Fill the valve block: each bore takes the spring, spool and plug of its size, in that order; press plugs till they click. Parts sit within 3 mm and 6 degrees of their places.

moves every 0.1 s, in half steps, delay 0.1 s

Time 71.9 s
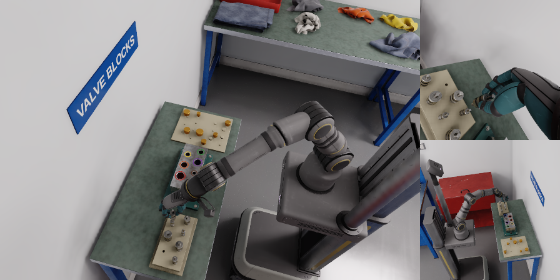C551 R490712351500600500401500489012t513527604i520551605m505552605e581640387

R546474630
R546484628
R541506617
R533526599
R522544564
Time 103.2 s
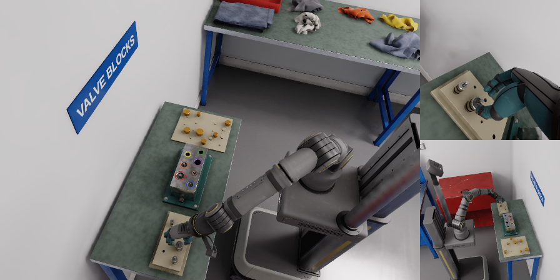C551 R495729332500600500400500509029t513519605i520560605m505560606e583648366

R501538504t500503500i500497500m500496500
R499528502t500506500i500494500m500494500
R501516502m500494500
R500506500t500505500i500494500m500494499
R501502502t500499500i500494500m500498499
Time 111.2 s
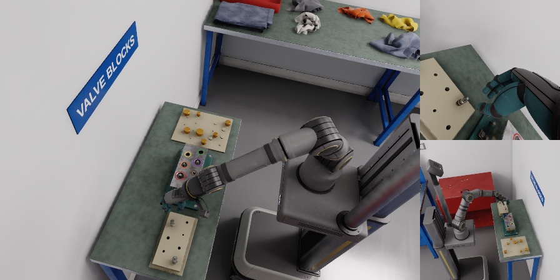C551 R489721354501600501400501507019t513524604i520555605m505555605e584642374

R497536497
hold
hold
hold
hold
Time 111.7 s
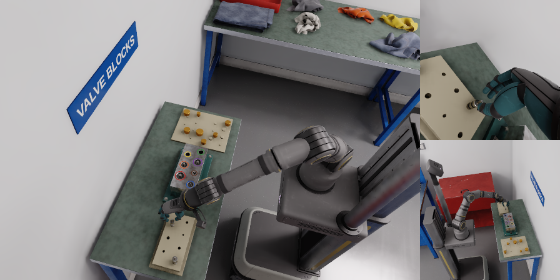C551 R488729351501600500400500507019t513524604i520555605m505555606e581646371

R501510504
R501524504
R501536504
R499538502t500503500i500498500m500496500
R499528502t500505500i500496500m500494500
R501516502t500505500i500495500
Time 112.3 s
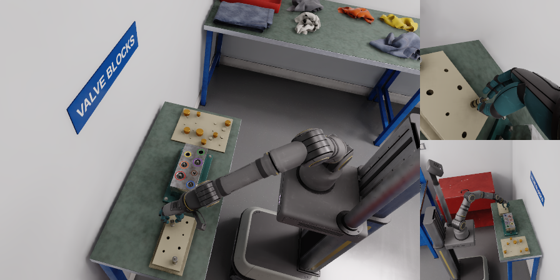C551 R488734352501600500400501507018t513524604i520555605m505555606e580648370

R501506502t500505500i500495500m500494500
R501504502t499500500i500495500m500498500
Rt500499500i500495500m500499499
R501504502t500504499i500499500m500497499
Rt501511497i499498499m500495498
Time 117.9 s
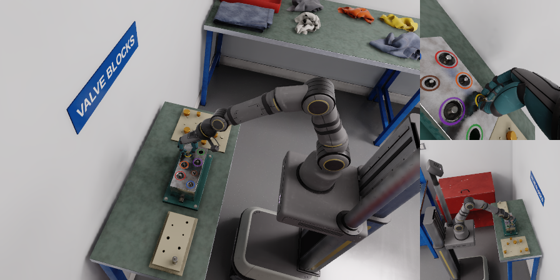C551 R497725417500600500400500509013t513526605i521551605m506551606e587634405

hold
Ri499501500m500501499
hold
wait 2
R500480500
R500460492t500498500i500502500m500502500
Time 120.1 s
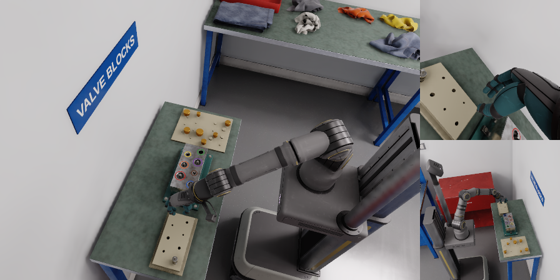C551 R493715348500600500400500509022t513522605i520556605m506557605e590640370

R492512374
R495536398
R496560426
R498568461
R498562486
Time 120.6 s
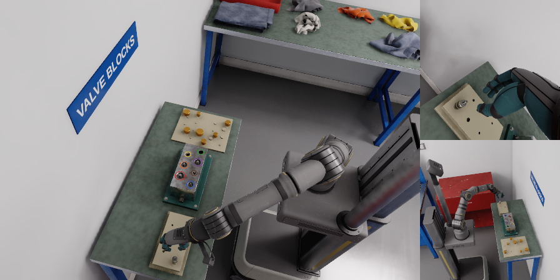C551 R492720323500600500400500509022t513522605i520556605m506557605e586653358

R499538498
hold
R501504502
hold
hold
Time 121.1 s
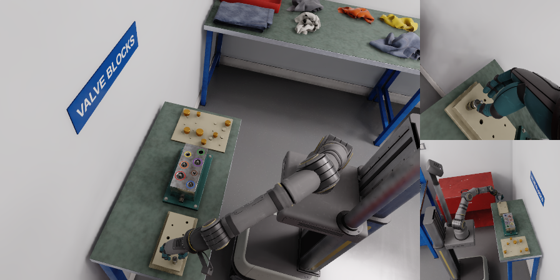C551 R492729321500600500400500509022t513522605i520556605m506557605e584657356

R501510502
R501522502
R501536502
R501538502t500504500i500497500m500497500
R501530502t500506500i500495500m500495500
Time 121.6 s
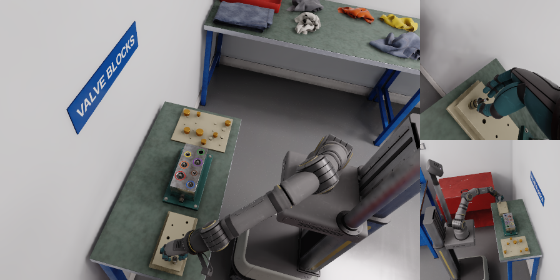C551 R492732321500600500400500509022t513522605i520556605m506557605e584658355

Rt500506500i500495500
R501506504t500506500i500494500m500495500
R499502502t500500499i500494500m499500500
R499504502t500503499i500499499m499499499
Rt500508497i499498498m499497498
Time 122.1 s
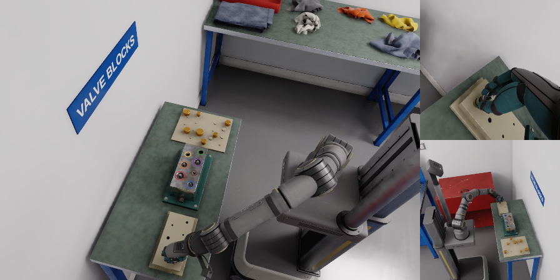C551 R492736321500600500400500509012t513527605i520550606m506552606e584660354

Rt501514496i499497498m500495498
Rt501511497
R501496502
R501490502
R501472502i499495499
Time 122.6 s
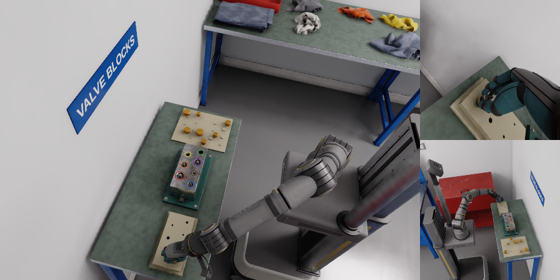C551 R492737321500600500400500509010t513529604i520550605m505552605e584660354

R500452508t501510497m500494498
R504434530
R509426556i499495498
R515432585t501511496
R519448607t501513496i499494498m499493497
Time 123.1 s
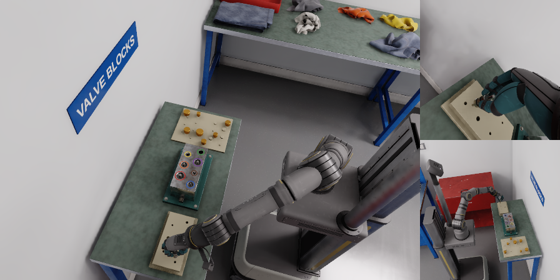C551 R493727325500600500400500509010t513529604i520550605m506552605e586653358

R523460620
R524466624
R524468624m500493497
R522468625
R522470625
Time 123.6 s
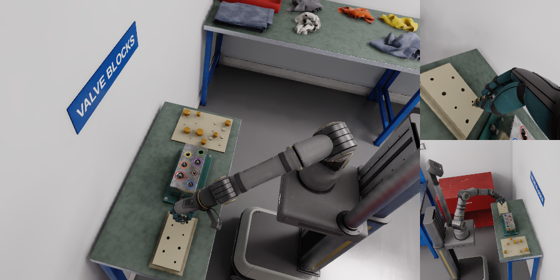C551 R497717349500600500400500509009t513529604i520550605m505552605e593638371

R522468625
R522470625
R522470625
R522472625
R522474625
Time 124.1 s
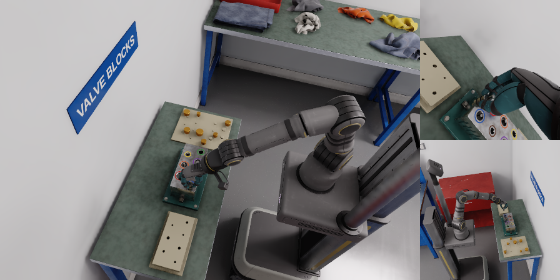C551 R502711376500600500400500509009t513529604i520550605m505552605e599630386

R522478627
R522482627
R522488627
R521494623
R519516607
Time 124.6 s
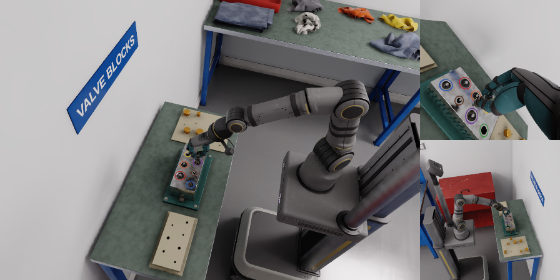C551 R507706404500600500400500509009t513529604i520550605m505552605e604627397

R515538585
R508552552
R503552526t500512496
R500536508
hold
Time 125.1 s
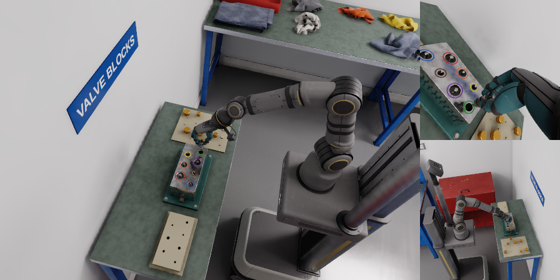C551 R510714420500600500400500509009t513529604i520550605m505552605e601628400

hold
hold
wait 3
R499500498
hold
hold
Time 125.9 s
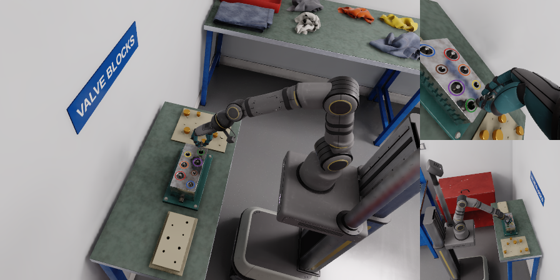C551 R510716420500600500400500509009t513529604i520550605m505552605e600628400

hold
hold
R501502502
R502506501
R502510501
R500512500
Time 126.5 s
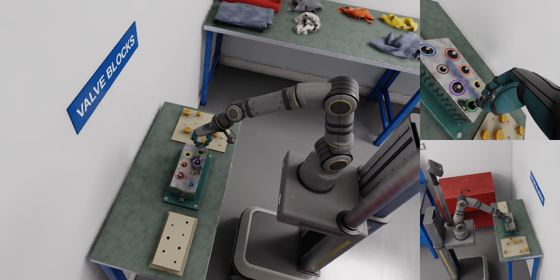C551 R510717420500600500400500509009t513529604i520550605m505552605e600628401

R500512500
R499514502
R501514502
R501514502
R500512500
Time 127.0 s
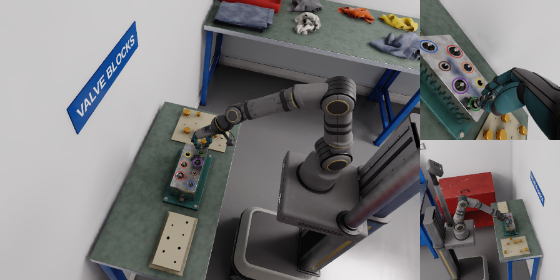C551 R510720420500600500400500509009t513529604i520550605m505552605e598629401

R501512502
R500512500
R500514500
R501514502
R501514502
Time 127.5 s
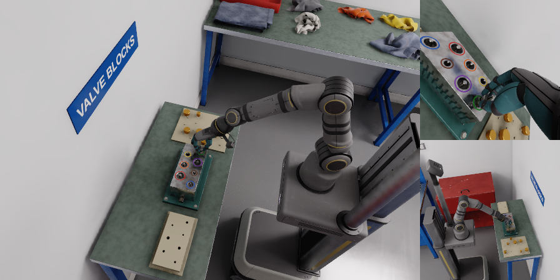C551 R510723420500600500400500509009t513529604i520550605m505552605e597629402

R500510500e493504496
R501508502t499509497i499495498m500494498
R500506500t500503499i500498499m500498499
Rt500499500i500501500m500501500
Rt501499500i500502500
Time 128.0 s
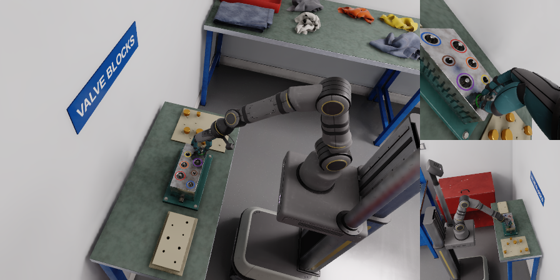C551 R510725420500600500400500509011t512528604i520550605m505553605e596630401

Rt501499500i500502500m500502500
Rt500498500i500503500m500502500
Rt500497500i500503500m500504500
Rt500496500i500503500m500502500
Rm500500499
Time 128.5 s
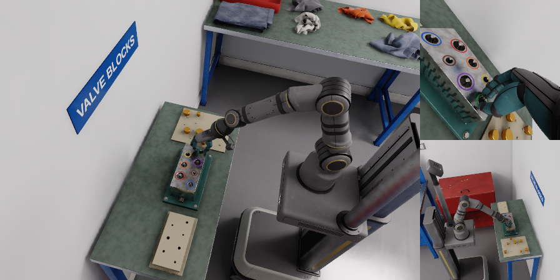C551 R510725420500600500400500509018t513525605i520554605m505556605e596630401

Rm500499500
hold
hold
R501478504
R505460509t500497500i500503500m500503500
R520454536t500495500i500506500m500505500
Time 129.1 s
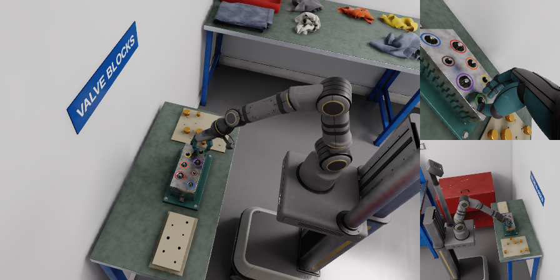C551 R511723420500600500400500509020t513523604i520555605m505556605e596630401

R537462567
R554480597
R560494614500498500500
R565506621
R566512621
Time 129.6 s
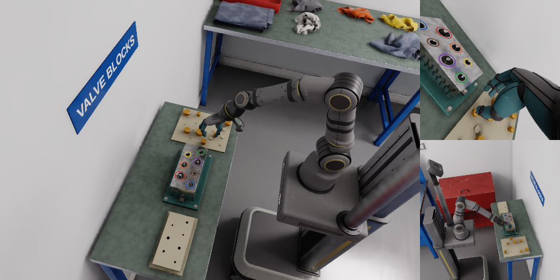C551 R520718437500600500400500508030t513518604i520561605m505561605e603628404

R566518621
R566524619500498500500
R563536617
R560548612
R549564594
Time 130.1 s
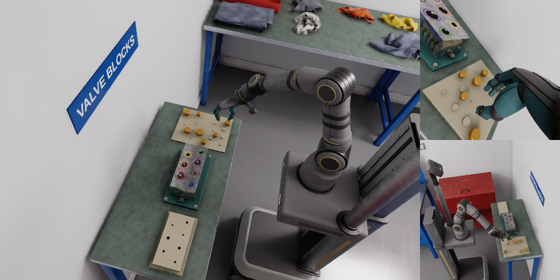C551 R534723463500600500400500507030t513518604i520561605m505561605e600630413

R538576570
R521574540e462536544
R509564518
R504540505
hold
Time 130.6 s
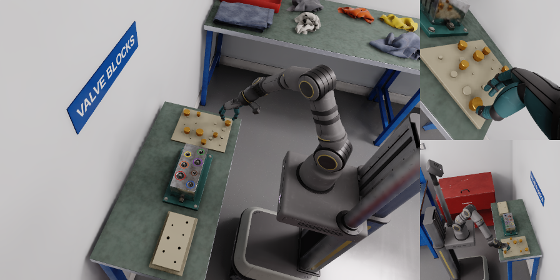C551 R541738474500600500400500507030t512518604i520561605m505561605e592637424

R500504500
hold
hold
R498516501
R500530500t500504500i500498500m500497500
R500530500t500506500i500496500m500495500
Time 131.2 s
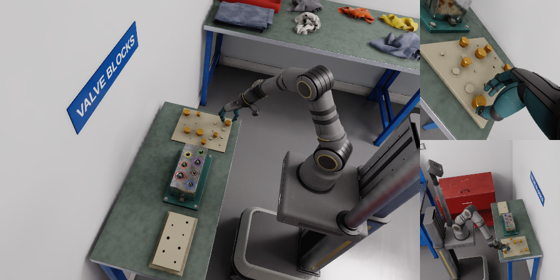C551 R541741474500600500400500507030t512518604i520561605m505561605e591638425

Ri500496500m500495500
R500506500t500505500i500496500m500495500
R498504501t500499500i500496500m500499500
Ri500495500
R498504501t500503499i499500500m500498499
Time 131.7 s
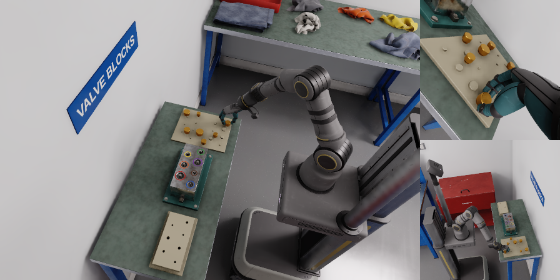C551 R541744474500600500400500507022t513522605i521556605m505556606e590640427

Rt501511497i499499499m500495498
R500500500t501513497i499498499m500495498
R500498500
R499490498t501510498m500495498
R499472496i499496499m500494498
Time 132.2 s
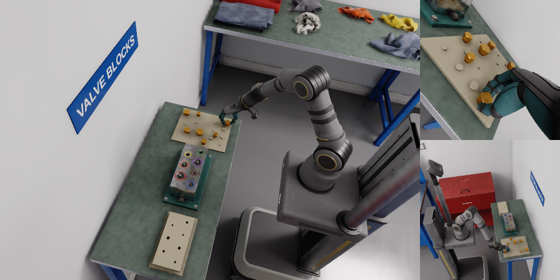C551 R541744474500600500400500507019t513524604i520556605m505556605e589640427

R495452489i499495499
R484440463
R471438433t500510497
R457444404t500511497
R451452389t500512497m500493498
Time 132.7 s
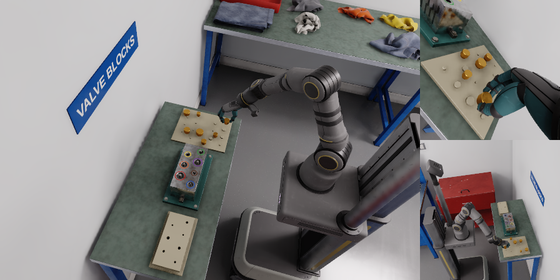C551 R537733467500600500400500507019t513524604i520556605m505556605e594635420

R449458383t501513496i500494498
R449462381
R448462379
R446462380m499492497
R446462380
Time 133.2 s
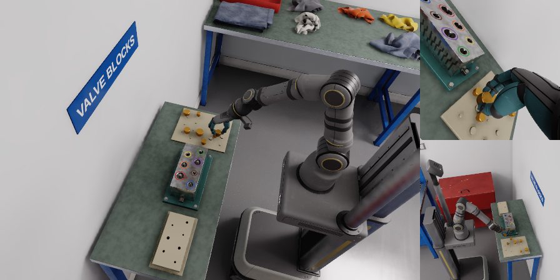C551 R526724441500600500400500507019t513524604i521555605m506556606e602629408

R447462382
R447460382
R449460381498500501500
R448464379
R448468379
